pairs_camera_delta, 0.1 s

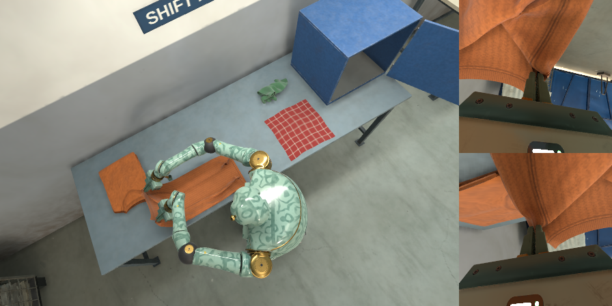R -487 212 1464, -61 62 48, 49 78 -39, 4. L -394 365 1391, -60 62 50, 49 79 -38, 4. Base. Camera 1547, -11 -38 -92

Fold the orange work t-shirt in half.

R: position x=+0 y=+0 z=+0 rotation rx=+0.0 ry=+0.0 rz=+0.1 grip=-2 | L: position x=+0 y=+0 z=+0 grip=-2 | base forward=-2 left=-1 turn_left=+0.0
